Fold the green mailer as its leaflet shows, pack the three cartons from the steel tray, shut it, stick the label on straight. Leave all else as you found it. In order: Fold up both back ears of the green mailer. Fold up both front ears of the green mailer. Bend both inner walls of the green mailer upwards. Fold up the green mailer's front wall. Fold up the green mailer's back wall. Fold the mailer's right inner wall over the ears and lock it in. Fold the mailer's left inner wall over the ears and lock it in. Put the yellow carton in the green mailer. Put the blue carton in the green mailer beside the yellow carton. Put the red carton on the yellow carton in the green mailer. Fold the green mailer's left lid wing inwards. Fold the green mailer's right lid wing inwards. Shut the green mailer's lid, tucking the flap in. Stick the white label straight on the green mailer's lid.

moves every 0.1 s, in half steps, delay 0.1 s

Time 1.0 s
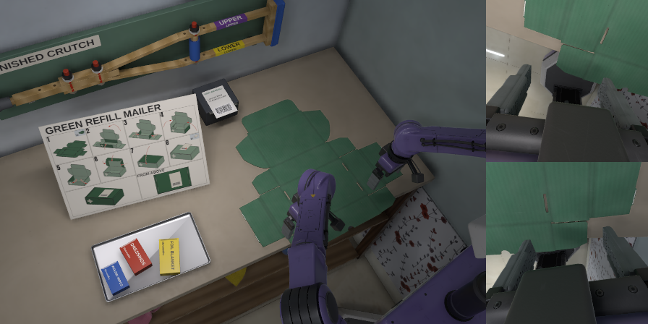C559 R628806431500600500580500560094e686708389 L561799387500600500581500559094e546718308

hold
R500494500 L500494500
R500480500e500482500 L500480500e500482500
R500462500e500464500 L500462500e500464500
R500450500e499448502 L500450500e500448500
R501450498e498446501 L500450500e499446502
R501462498e498458501 L500462500e499458502
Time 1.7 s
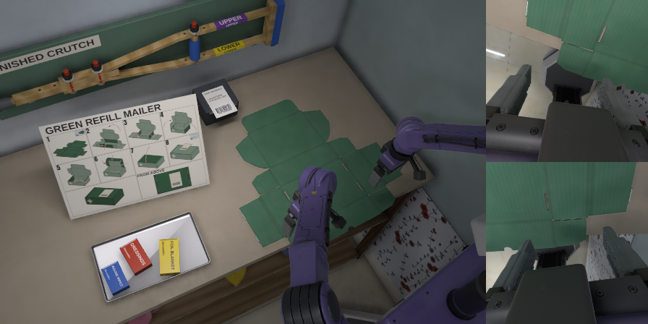C559 R628801431500600500580500560094e686702389 L561794387500600500580500559094e546712308

hold
R500492500 L500492500
hold
hold
hold
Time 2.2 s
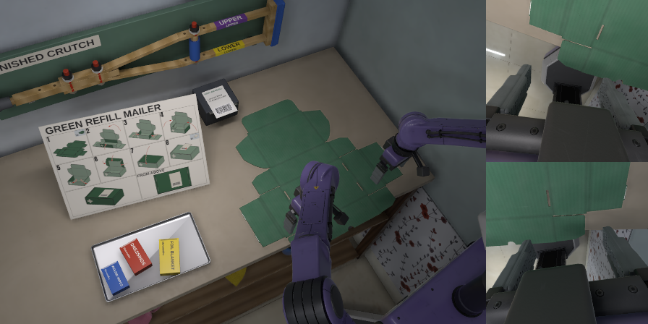C559 R628797431500600500580500560094e686699389 L561790387500600500580500559094e546709308

B500500505
B499500514
B498500525
L499500498 B498500535
R496498499 B498500545
L499500498 B497500554
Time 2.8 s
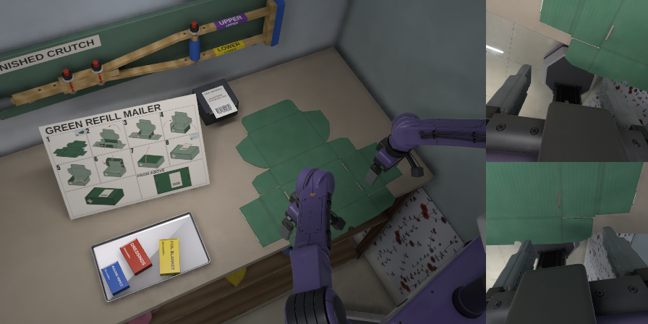C559 R619797428500600500575500566094e679699392 L556790380500600500576500565094e547709298

B496500562
R499500498 L499498498 B496500569
B496500575
B496500579
L499500498 B495500583
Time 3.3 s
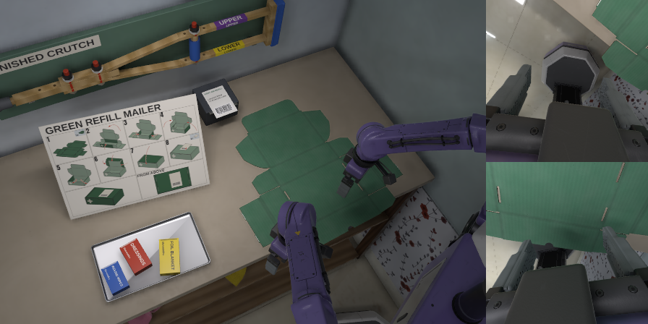C559 R594797417500600500558500582094e660699396 L544790355500600500558500581094e555709273

B495500585
B495500587
B495500586
B495500585
B495500582
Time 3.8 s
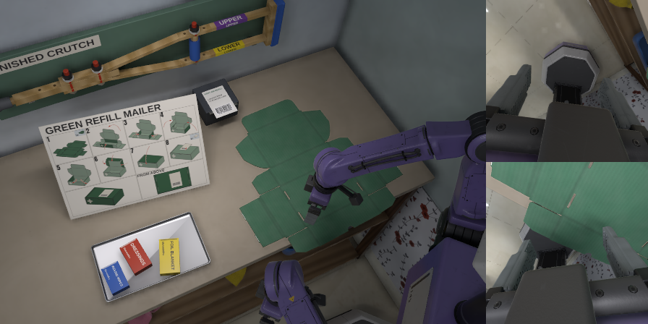C559 R567797395500600500531500595094e636699395 L538790321500600500532500595094e573709246

B496500578
B496500572
B496500565
L501500502 B496500558
B497500550
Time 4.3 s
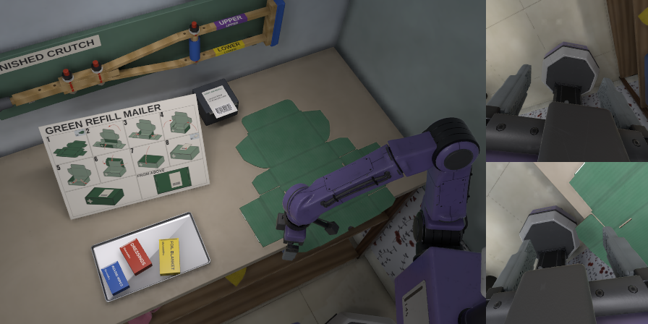C559 R550797370500600501505499600094e618699388 L541790291500600500506500600094e593709228

B498500540
R499500502 L499500502 B498500530
B499500520
R501500502
R501500502 L499500504 B504500502
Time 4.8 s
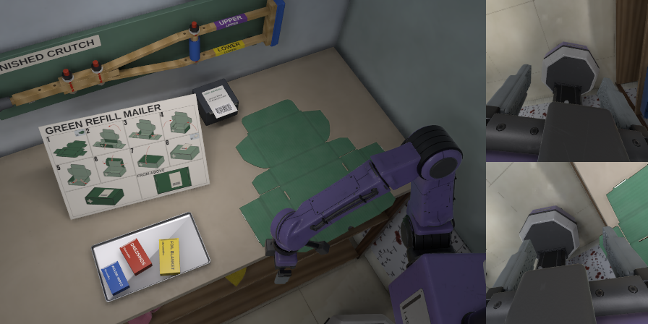C559 R544797358500600501494499600094e611699384 L545790278500600500494500600094e602709223

R501500502 B513500499
B525500499
B536500499
B546500499
B555500499
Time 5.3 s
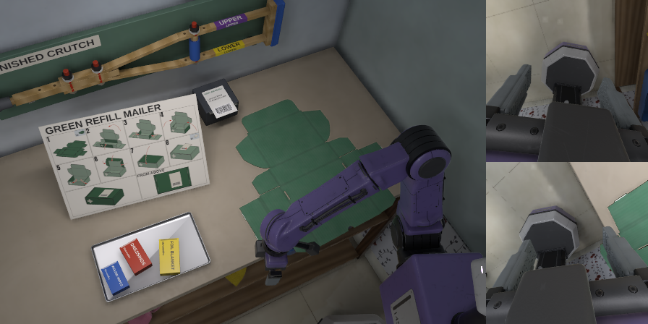C559 R533797357500600500493500600094e597699384 L534790278500600500494500600094e589709223

L498500499 B562500499
B567500499
B571500500
B572500500
B571500500
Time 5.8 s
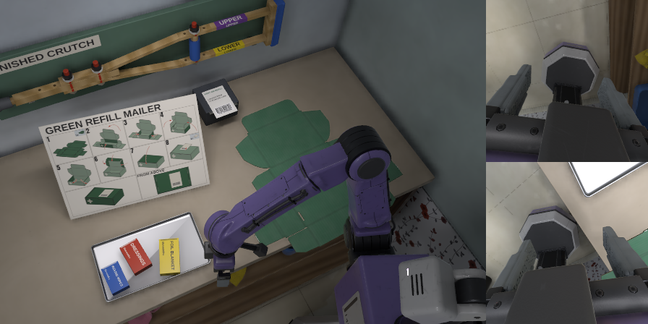C559 R500797356500600500493500600094e563699382 L501790276500600500494500600094e554709221

B567500500
B562500500
B555500501
B547500501
B537500501
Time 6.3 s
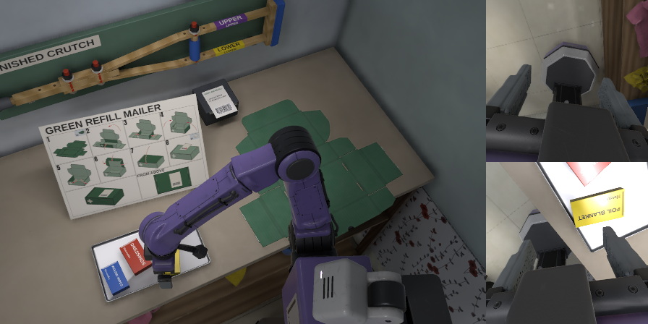C559 R468797354500600500493500600094e533699380 L468790274500600500494500600094e524709219

B526500500
B514500500
B504500498
B499500494
B498500487
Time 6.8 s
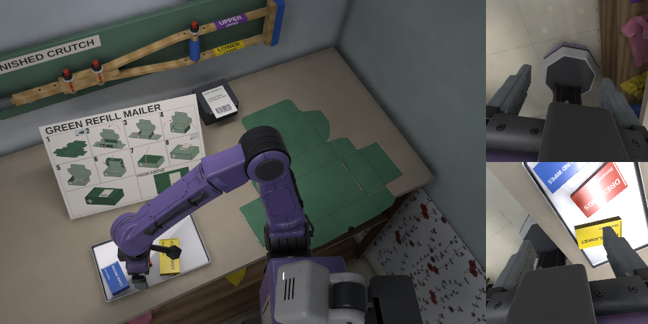C559 R459797353500600500494500600094e526699380 L459790274500600500494500600094e517709219

B499500479
B498500470
R499500504 L499500502 B498500462
L501498502 B497500455
R503498503 L503498503 B497500449
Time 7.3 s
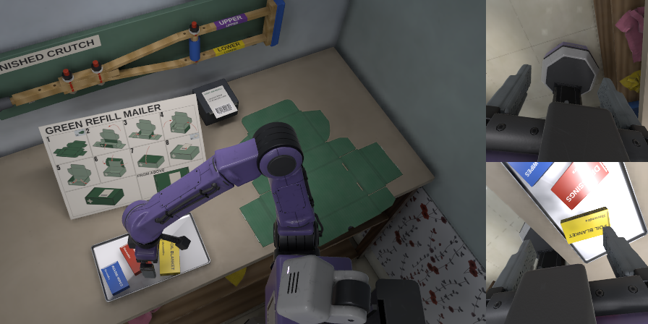C559 R465797364500600500504500600094e536699384 L458790284500600500504500600094e508709225

B496500443
B496500437
B496500432
R502500501 B495500426
Re502502507 B495500422
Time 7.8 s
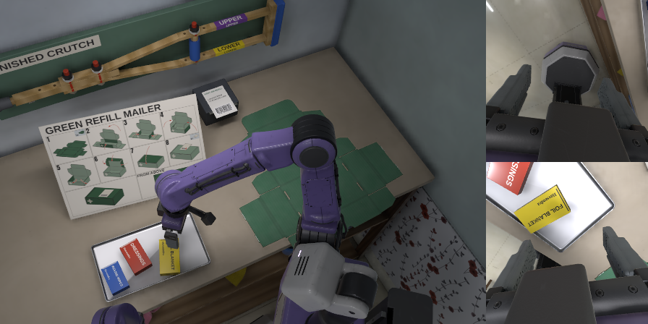C559 R483797385500600500525500597094e557699389 L458790309500600500526500597094e494709241

B495500418
B495500416
L499500502 B494500413
B494500412
B494500410
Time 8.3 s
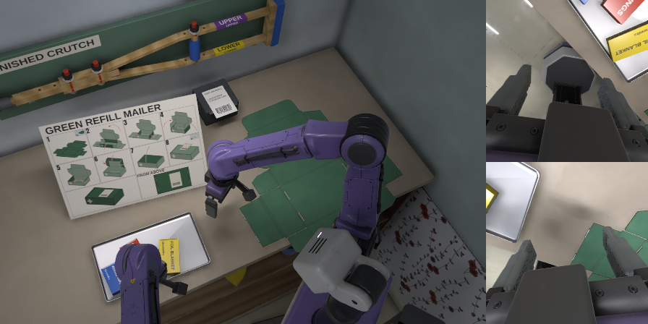C559 R513797406500600500552500585094e586699389 L467790341500600500553500585094e481709265

R502500501 B494500410
B494500410
B494500412
B495500413
B495500416
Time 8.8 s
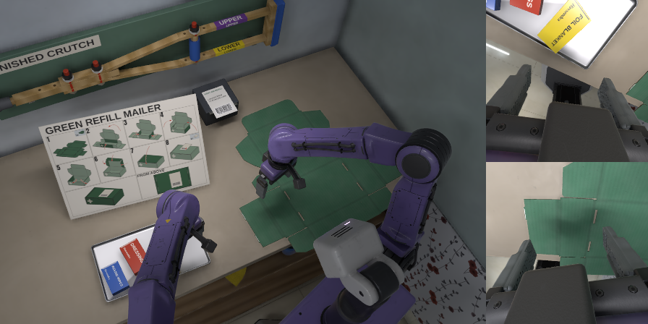C559 R550797418500600500576500565094e614699379 L486790370500600500577500564094e476709294

B495500419
B494500423
B495500427
B495500433
R498498499 B496500439
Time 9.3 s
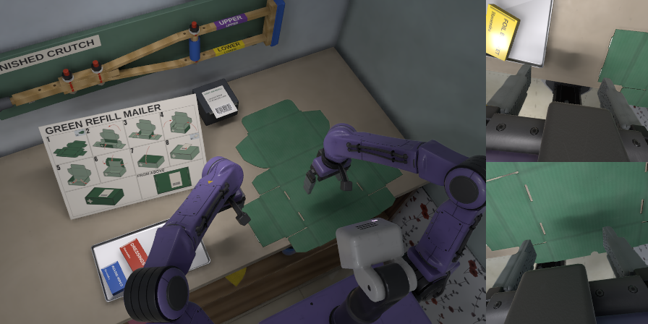C559 R584797418500600500591500542094e635699364 L510790390500600500591500541094e479709318

L498500499 B496500445
B497500451
R498500499 B497500458
B498500465
L498500499 B498500473
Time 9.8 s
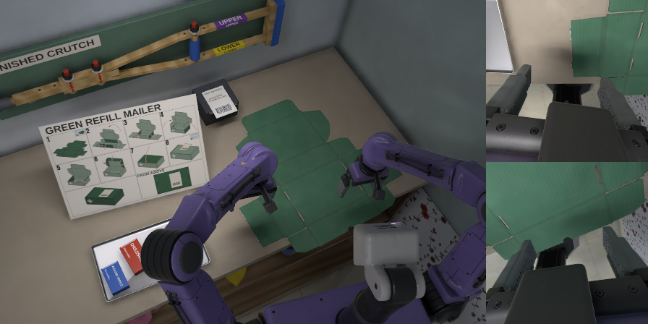C559 R606797413500600500597500525094e645699352 L528790398500600500597500524094e484709333

B499500481
R498500501 B499500489
L496500499
hold
hold
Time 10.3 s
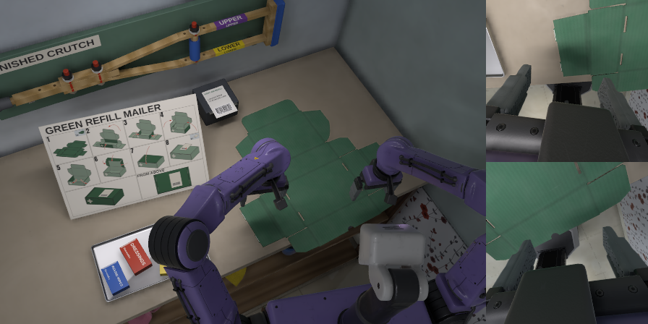C559 R612797411500600500598500520094e647699349 L532790400500600500598500519094e486709336

hold
hold
hold
L501500504
L505504518500498500500e503510518
L515512540502494501500e505522539
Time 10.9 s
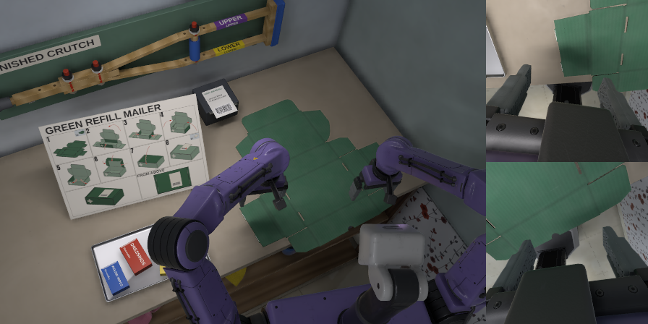C559 R611797411500600500598500520094e647699349 L532790401500600500598500519094e486709336

L526524566502490501500e508540565
L536536590504484499500e511560587
L542548604503480497500e514578598
L544558609504474493500e516592601
L542564603502472492500e518600593
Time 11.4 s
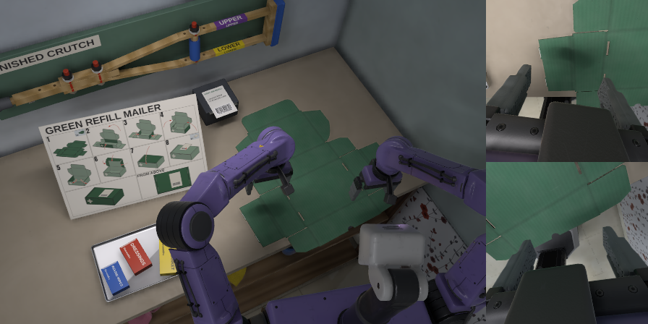C559 R611797411500600500598500520094e647699349 L539797417501600501596499529094e488720352

L536566588502472492500e516596578
L528558567502476492500e514580558
L518542545502482494500e509558538
L510524524e504534522
hold
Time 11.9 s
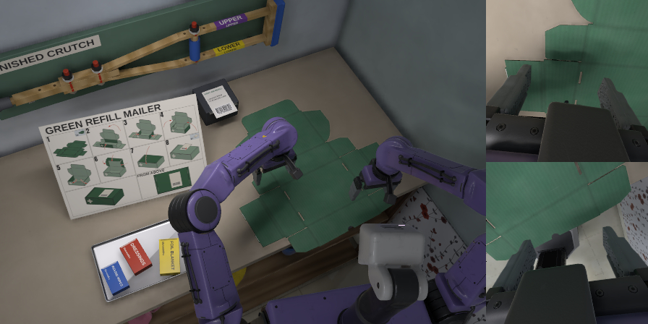C559 R611797412500600500598500520094e647699349 L544807430504600502590495543094e491735363

hold
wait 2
R499500502
R493498508500496500500 L500500500
R484496525501488498500e498510527
R470494545501478498500e498518548
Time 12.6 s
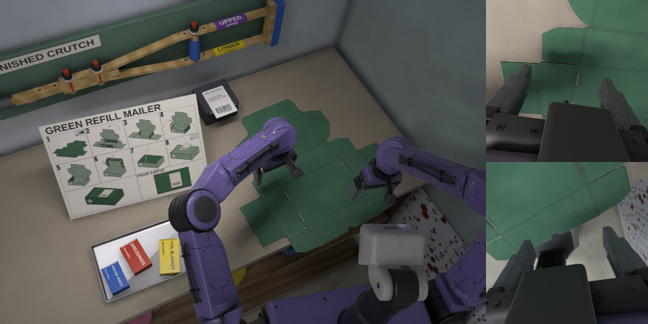C559 R611797412500600500598500521094e647699350 L544807430505600502590495544094e491735364

R456492568501470498500e498530570
R444492588500464500500e496544589
R439492607502460501500e496558603
R437494619501460502500e498574612
R444498629503462505500e499588615
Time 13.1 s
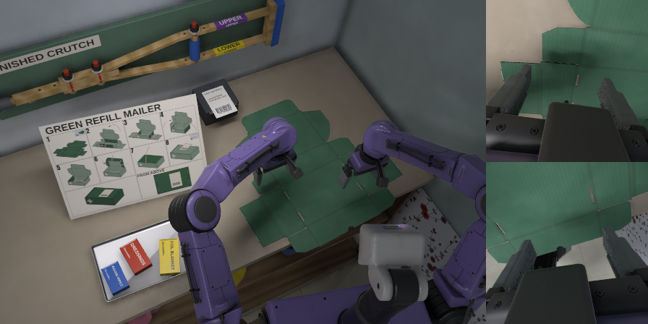C559 R602795427501600500591499541094e646708367 L544807430505600503590495543094e491735364

R462506635502468507500e502602611
R484516635502476507500e504610604
R511528631500484506500e506616592
R537538622500492506500e508614578
R556548605498498506500e511608562
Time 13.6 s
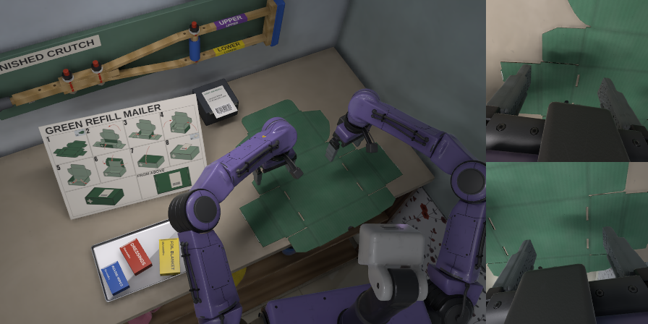C559 R596797452498600500582502558094e646728387 L544807430505600503590495544094e491735364

R568552585497504503500e511596547
R568550564496506501500e509580534
R556540544e508558523
R538526526498504499500
hold
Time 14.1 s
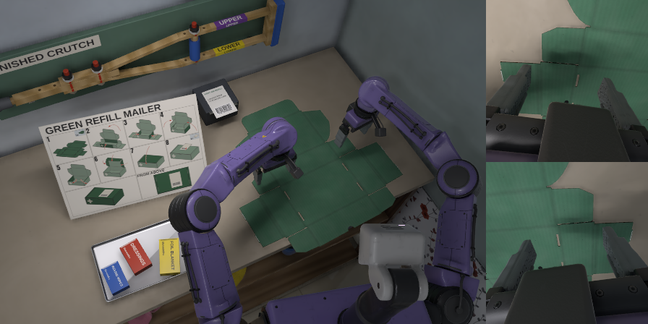C559 R607806467496600497582505556094e648743394 L544807430505600502590495543094e491735364

hold
hold
hold
R496544507500500500494 L490542505500500500494
R490584514500500500492 L483584509500500500492
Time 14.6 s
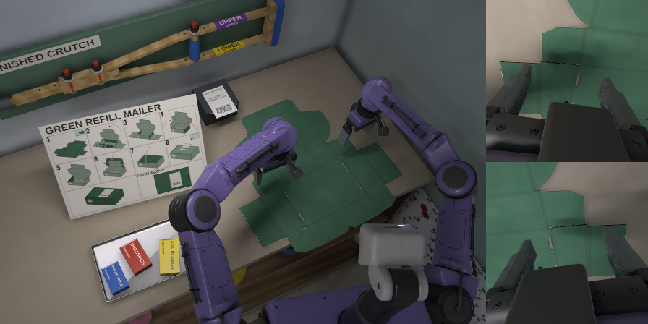C559 R609808468496600497583505556088e648744394 L544808430505600503590494544092e491735364

R487608517 L478606510e492550519
R487600517 L483598509e493548517
R491572510 L488572505500498500500
R496546501 L496546501
L498524499
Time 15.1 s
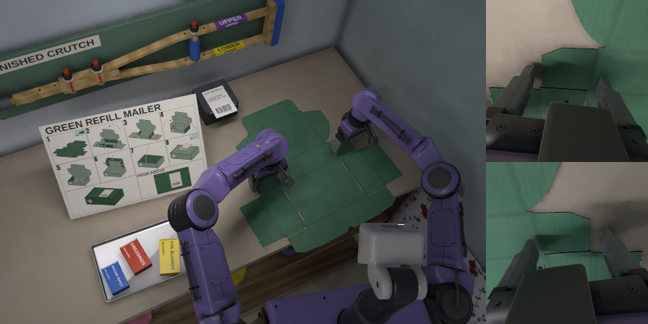C559 R607825470496600497583505556086e643753397 L541825432505600502590495544086e490743367

hold
R500506500
hold
hold
R495504496 L505502504
R490502493 L510502507
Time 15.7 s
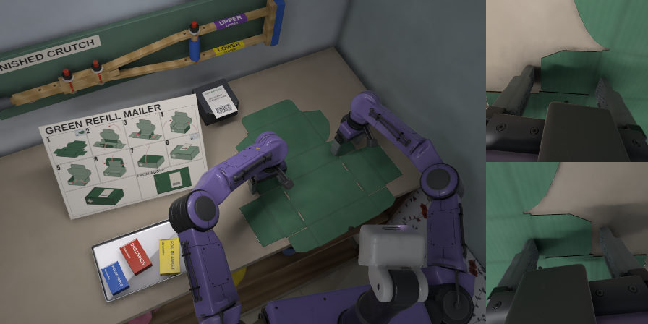C559 R607826470496600498583504556086e643753397 L541826432505600502589495544086e490744367

R484502491 L516500511
R481500488 L517500512
L514498508501502498500
R486500490 L505498506
R485498481499506502500 L491496503501508498500
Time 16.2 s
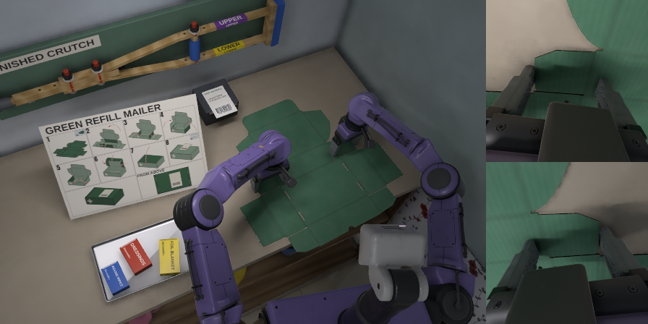C559 R605826469497600498583504556087e643752397 L543826433504600502590495544087e493745368

R479498466499514504500 L475496505501516498500
R469496449499522504500e531470488 L458496506502524499500
R463496435497528503500 L446496505502530499500
R458498425498532501500 L442496506501534498500e456516487
R457498422498534501500 L442496506501536498500e456518487
